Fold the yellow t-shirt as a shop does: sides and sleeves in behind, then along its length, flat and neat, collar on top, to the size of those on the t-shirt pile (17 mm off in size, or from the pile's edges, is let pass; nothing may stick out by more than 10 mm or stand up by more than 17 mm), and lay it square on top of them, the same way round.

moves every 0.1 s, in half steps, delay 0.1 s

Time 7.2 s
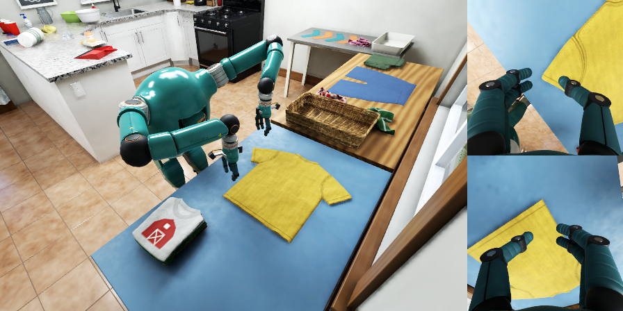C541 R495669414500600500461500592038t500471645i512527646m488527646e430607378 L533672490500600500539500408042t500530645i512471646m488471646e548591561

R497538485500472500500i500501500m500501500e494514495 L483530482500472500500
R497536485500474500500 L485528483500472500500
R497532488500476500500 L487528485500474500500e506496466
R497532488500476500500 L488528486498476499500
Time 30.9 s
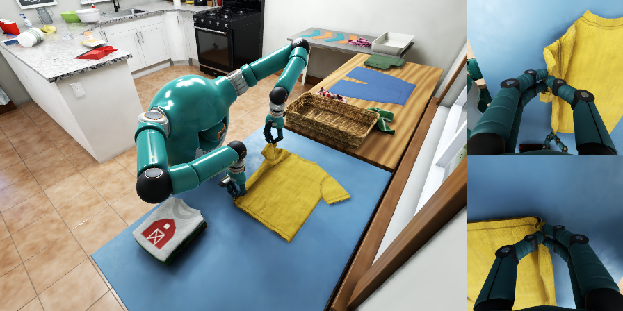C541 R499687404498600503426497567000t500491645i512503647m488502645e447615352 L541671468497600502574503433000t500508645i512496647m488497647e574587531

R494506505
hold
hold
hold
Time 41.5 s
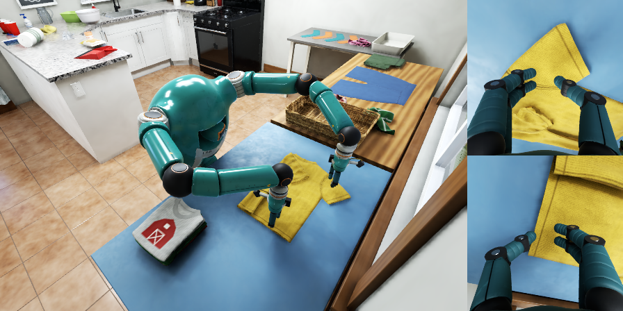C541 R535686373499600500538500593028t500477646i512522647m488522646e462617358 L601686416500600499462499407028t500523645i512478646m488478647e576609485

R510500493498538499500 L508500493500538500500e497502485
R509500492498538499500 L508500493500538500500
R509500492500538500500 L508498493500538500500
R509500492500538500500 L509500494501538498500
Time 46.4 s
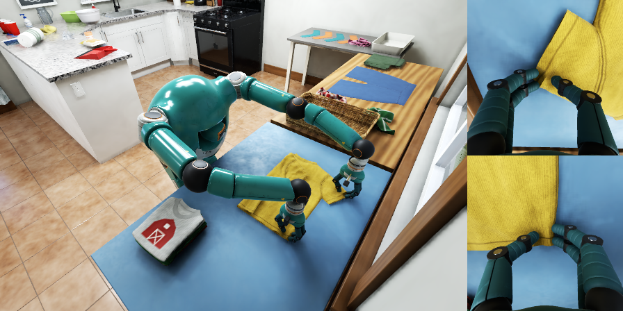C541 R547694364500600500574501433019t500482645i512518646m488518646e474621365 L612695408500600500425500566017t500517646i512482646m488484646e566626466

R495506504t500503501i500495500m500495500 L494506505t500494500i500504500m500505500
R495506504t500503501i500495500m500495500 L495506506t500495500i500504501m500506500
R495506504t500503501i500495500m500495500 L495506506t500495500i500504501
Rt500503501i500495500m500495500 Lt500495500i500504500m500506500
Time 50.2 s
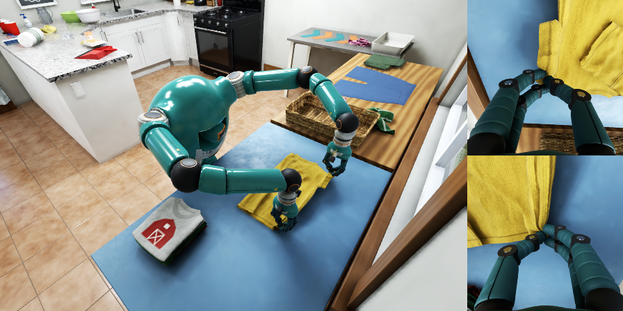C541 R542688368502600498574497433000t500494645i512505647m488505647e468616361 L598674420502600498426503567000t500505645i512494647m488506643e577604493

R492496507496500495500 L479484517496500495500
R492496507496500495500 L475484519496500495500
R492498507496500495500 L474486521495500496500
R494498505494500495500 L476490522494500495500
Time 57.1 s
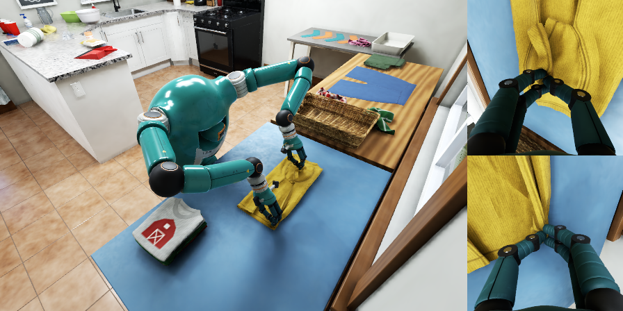C541 R535691374535589469565453440000t500494645i512504647m488505647e455613355 L571687442534589469434547559000t500505645i512494647m488506643e580604523

R494502505 L494502505
R494500505 L494502505
L496502505
hold
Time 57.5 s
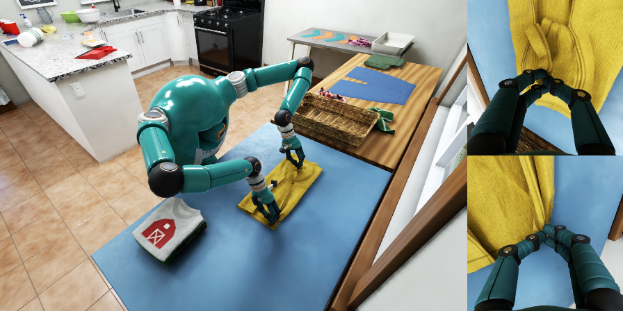C541 R533691375534589469565453440000t500494645i512504647m488505647e455613355 L570688443534588469434547559000t500505645i512494647m488506643e581605523

hold
hold
R498500503503500502500 L496502502504500505500
R495500506507500508500t500519489i500486492m500485491 L495502504507500508500t500482488i500516491m500506495
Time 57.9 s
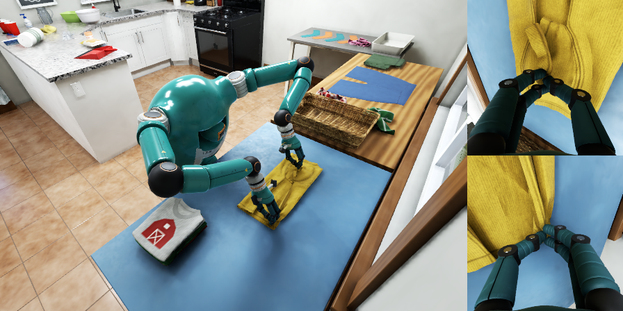C541 R533691376534589469565454440000t500494645i512504647m488505647e455613355 L570688444534589469434546559000t500505645i512494647m488506643e581605524

R494500505508500509500t500502496i500501497m500500497 L495500504508500509500t500499496i500501497m500490501
R494502505508500509500t500486500i500515500m500514499e502490501 L495500504508500509500t500515500i500487499m500476503e500486497
R494502505508500509500t500482501i500518500m500518500 L494502505508500509500t500517501i500483500m500478503
R494500505508498509500t500481502i500518501m500518501 L494502505508500509500t500522502i500482501
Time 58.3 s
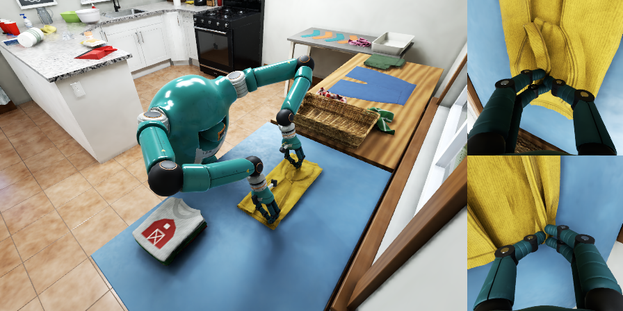C541 R532691377529592474568462438004t500489644i512510645m488510646e455612355 L568688445528592474431538562000t500510644i512489646m488496644e580603523

R494500505508500509500t500490501i500510501m500510501 L495502506508500509500t500511501i500491501m500486502
R494500505508500509500t500497500i500503500m500503500 L494502505508500509500t500504500
R495500506508500509500 L494502505508500509500
R494500505508500509500 L494502505508500509500i500501500
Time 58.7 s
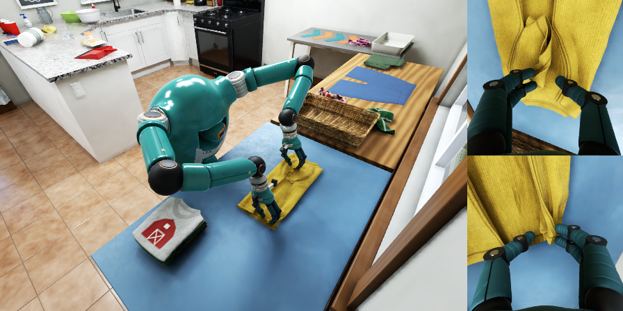C541 R530691378522595480571470436031t500475646i512523646m488523647e455611355 L567689446522596480429529564030t500525645i512476647m488479647e580602522

R494500505508500509500 L495502506508500509500m500499500
R494500505508500509500 L494502505508500509500
R496500505508500509500 L494502505508500509500
R496500505508500509500 L494504505510500510500
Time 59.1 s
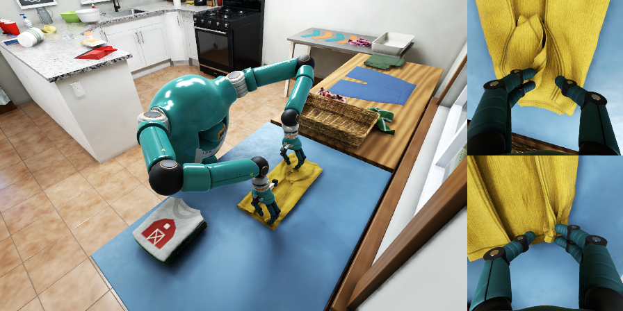C541 R529691380516598486572479434030t500476645i512523646m488523646e456611355 L565689447515598486427521565030t500524645i512477647m488477647e580602521

R495500504509500512500 L494504505510500510500
R493500502509500512500 L494502505508500509500
R494500505508500509500 L494502505508500509500
R495500506508500509500 L494502505508500509500
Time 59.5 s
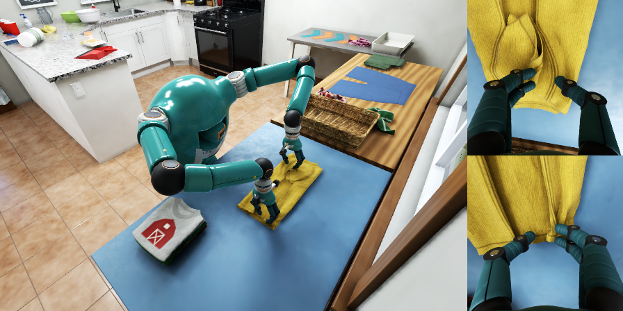C541 R527691381508599493574489433030t500476645i512523646m488523646e457612356 L564690449508599492426511567030t500524645i512477647m488477647e580602520

R496500505508500509500 L492502504507500510500
R495500506508500509500 L492502504507500510500
R494500505508500509500 L494502505508500509500
R492500504507500508500 L492502507508500506500
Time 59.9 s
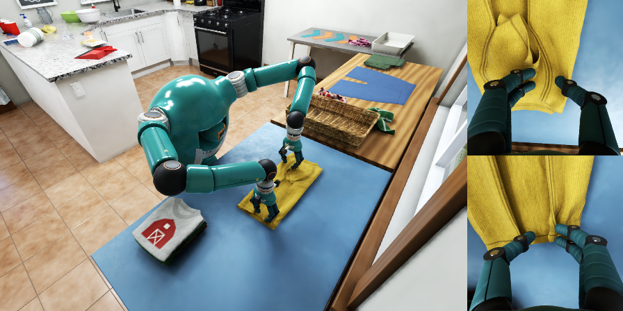C541 R526691382502600499574498433030t500476645i512523646m488523646e458613356 L562690450501600498426502567030t500524645i512477647m488477647e580602518

R494500505505500506500 L491500508506500505500
R494498505504500505500 L488500509504500505500
R494498505504500505500 L488500509504500505500
R492500507505502504500 L490500510505500504500e498492496
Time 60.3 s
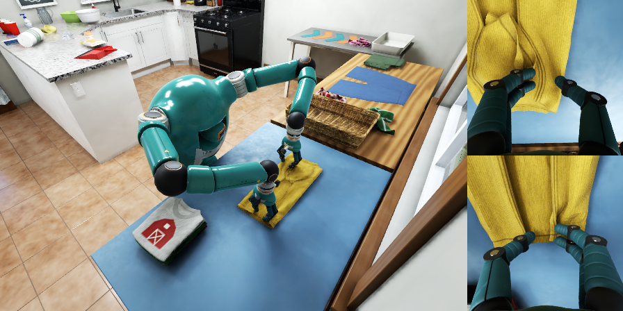C541 R525691383497600502574504433030t500476645i512523646m488523646e458613356 L559690451497600502426496567030t500524645i512477647m488477647e580603518

R492500507505500504500 L488500509505500504500
R494500505504500505500 L488500509504500505500
R492500507504500505500 L487500510504500505500
R492500507505500504500 L489500511504500505500
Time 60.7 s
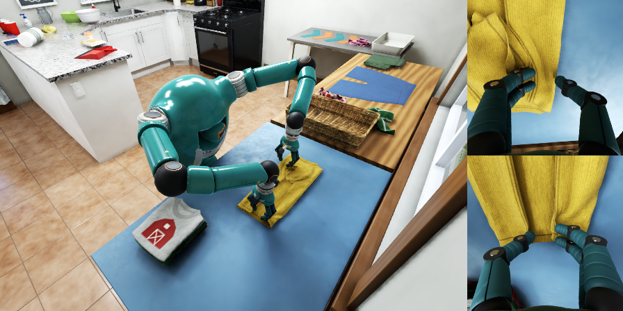C541 R523691385494600506574509433030t500476645i512523646m488523646e458614356 L557690454493600505426492567030t500524645i512477647m488477647e580602517

R492498507505500504500 L487500510505500504500
R492498507504500505500 L487500510505500504500
R492500507502500504500 L487500510504500505500
R492498507503500502500e502492501 L487498513
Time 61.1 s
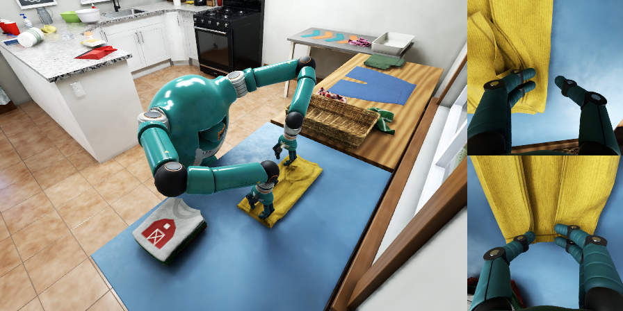C541 R521690386491599509574513433030t500476645i512523646m488523646e458614356 L554690456490599508426487566030t500524645i512477647m488477647e580602517

R491494508 L489494511502500501500
R491490508 L489492511
R490488507 L487488510
R492486507 L488488509
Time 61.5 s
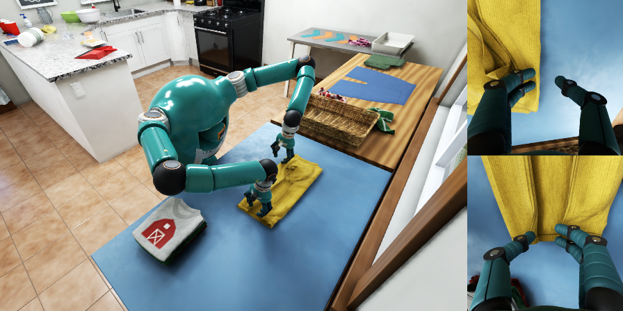C541 R519689388490599510573514434030t500476645i512523646m488523646e458612356 L552689459489599509427486566030t500524645i512477647m488477647e580602519

R496490505 L494492505
R499496502
hold
R500500500 L500500500
L501498498
R500498500 L504488491502500501500
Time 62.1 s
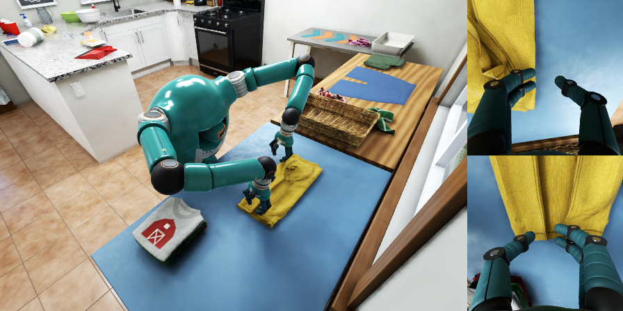C541 R518687389490599510573514434030t500476645i512523646m488523646e457611356 L550687459489599509426486566030t500524645i512477647m488477647e580601520

R500494500498500499500 L509478484503500502500
R498490499 L513476480505500504500
R498490499498500499500 L515480477
R498490499498500499500 L518486473502500504500
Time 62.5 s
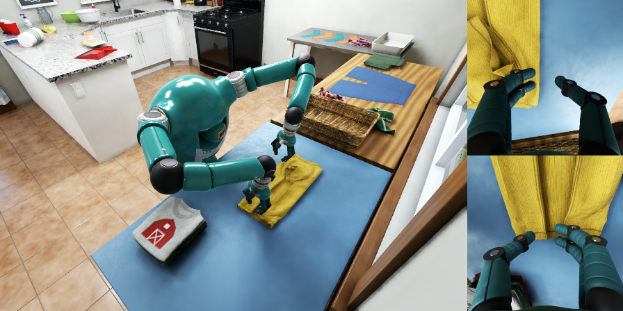C541 R518686389490599509574513433030t500476645i512523646m488523646e456610356 L552684457488599511427483566030t500524645i512477647m488477647e580600518

R498490499497500498500 L519490475502500504500
R500490497 L523496473505500504500e499498472
R500488497498500499500 L526498467e498498466
R500488497498500499500 L530500465503500502500
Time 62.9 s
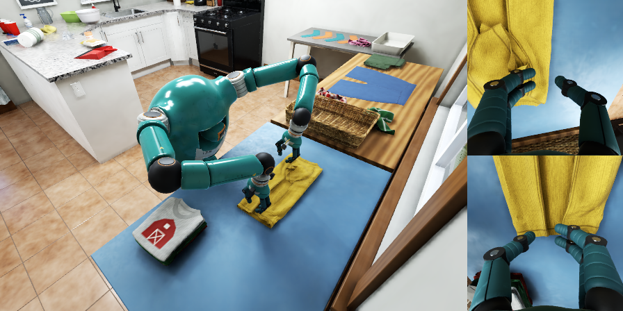C541 R518684388492599507574511433030t500476645i512523646m488523646e455609355 L556681451485598513427480566030t500524645i512477647m488477647e580600514

R498488499498500496500 L532500464503500502500
R498488499 L530502465502500504500
R497488498497500498500 L526502469503500502500
R498488496 L521506476502500501500
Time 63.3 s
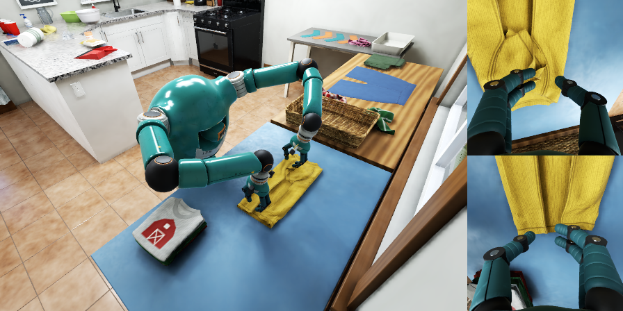C541 R518681388494600506574509433030t500476645i512523646m488523646e454608355 L562681443482597515428477565030t500524645i512477647m488477647e580602506

R498486496497500498500 L517510481
R500486497 L515518484500500500500
R498488499498500496500 L513522487
R498488496 L506524492
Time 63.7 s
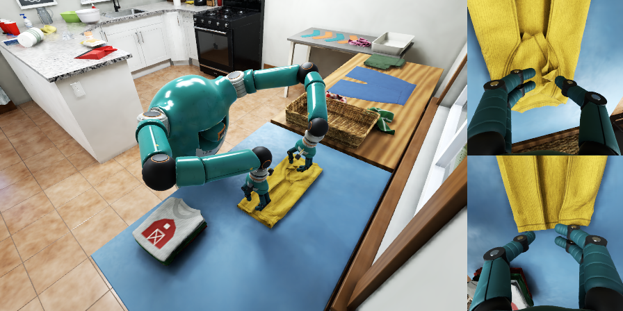C541 R517679387495600504574506433030t500476645i512523646m488523646e453606355 L566684439481597516428475565030t500524645i512477647m488477647e580604502

R498486496497500498500 L501522498
R498486496497500498500 L495518506
R498486496497500498500 L491516511
R499488494497500498500 L489512511e501498506
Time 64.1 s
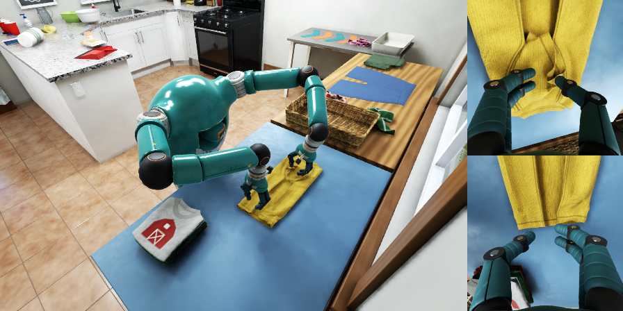C541 R517676386498600502574503433030t500476645i512523646m488523646e451604354 L567688438481597516428475565030t500524645i512477647m488477647e580607500

R499488494497500498500 L489506511e501496508
R498488496 L489502511e501496508
R498488496 L487502513e501498508
R499484494 L489498511e500492507
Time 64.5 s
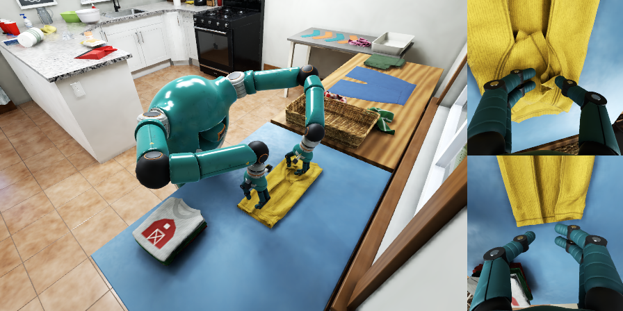C541 R517673385499600500574501433030t500476645i512523646m488523646e450603354 L564690441482597517428475565030t500524645i512477647m488477647e580607502

R498488493 L490500513
R498490493500500500500 L489502514
R500490493 L489502514
R500486493 L489500514
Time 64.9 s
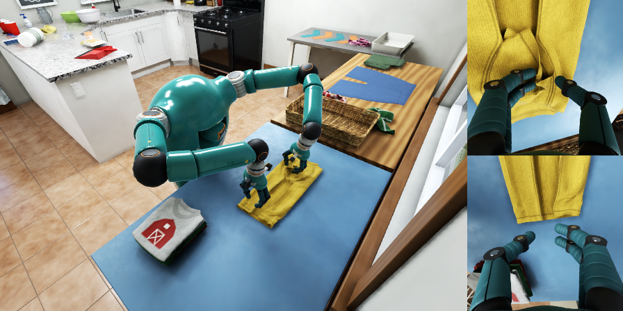C541 R516670384499600500574501433030t500476645i512523646m488523646e448601354 L562690444482597516428475565030t500524645i512477647m488477647e580605504

R499488492 L489500514
R499488492 L487500513
R500488493 L487500513
R500488493 L489500514
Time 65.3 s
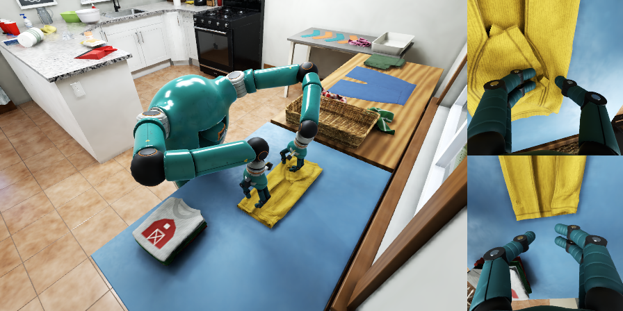C541 R516668382500600500574500433030t500476645i512523646m488523646e447600354 L560690447482597516428475565030t500524645i512477647m488477647e580605507

R500490490 L489500514
R500490490 L488500516
R499490492 L489500514
R500490493 L487500513
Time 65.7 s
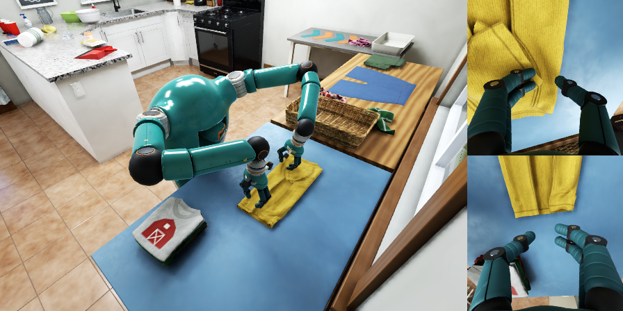C541 R516665380500600500574501433030t500476645i512523646m488523646e446600354 L557690450482597516428475565030t500524645i512477647m488477647e581604509

R502492491 L489500511
R500492490 L490500513
R499492492 L490500513
R500492493 L489498511
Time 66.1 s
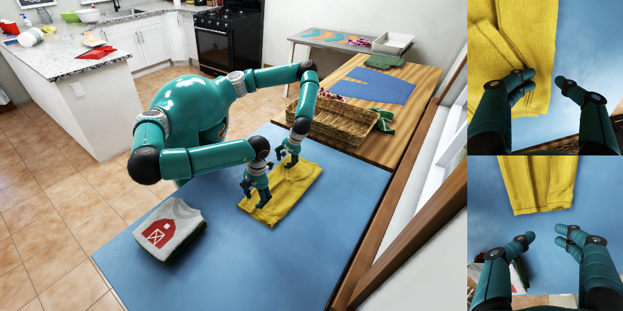C541 R516664378500600500574500433030t500476645i512523646m488523646e446599354 L555690452482597516428475565030t500524645i512477647m488477647e581604511

R500492493 L489496511498500499500
R499492492 L490492510497500498500
R499494492 L491486511497500498500
R500494493 L491484511
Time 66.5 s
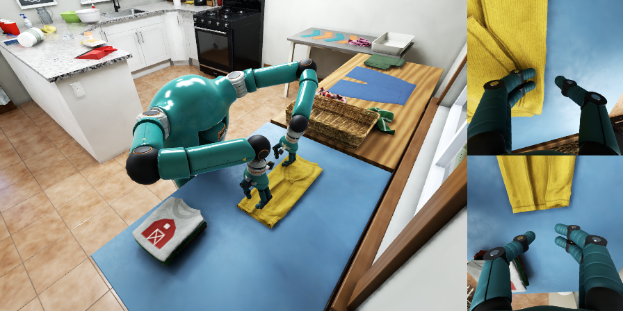C541 R516662377500600500574500433030t500476645i512523646m488523646e445599354 L552689455483597515428477565030t500524645i512477647m488477647e581603515

R502494494 L493484510498500499500
L495490506498500499500
R498500499
hold
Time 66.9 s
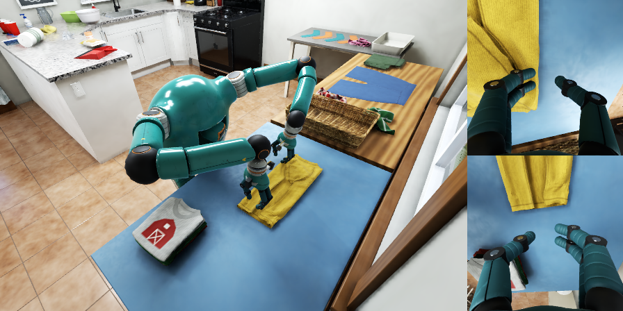C541 R517661376500600500574500433030t500476645i512523646m488523646e445598354 L551686457484598514427479565030t500524645i512477647m488477647e580602517

hold
hold
R503500500
R507502498500500497500e499494502
R512506497498498493500e499494502 Le498492496
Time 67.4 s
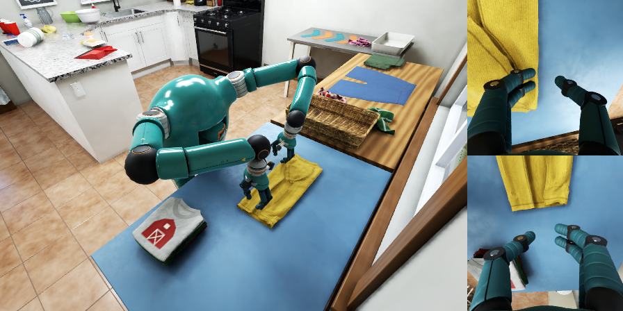C541 R517661375500600500574500433030t500476645i512523646m488523646e445598354 L551686457484598514427479565030t500524645i512477647m488477647e580602517

R518508496497496490500e497496500
R525508494498496486500
R530512490498494483500
R536512490496492482500e498502499
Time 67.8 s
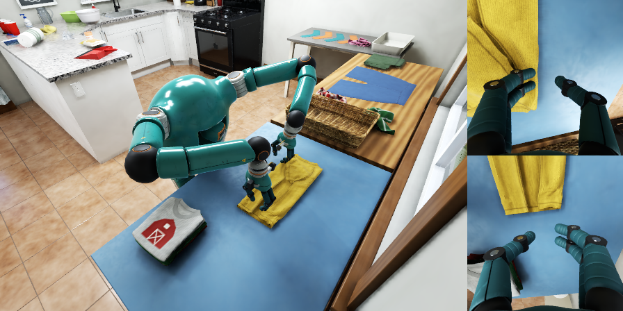C541 R521663374508600499575493435030t500476645i512523646m488523646e445599354 L551686457484598514427479565030t500524645i512477647m488477647e580601516

R540514490496492479500e500500500
R547512488494490475500
R550512488492486471500e497506498
R554508489490484470500e500500500
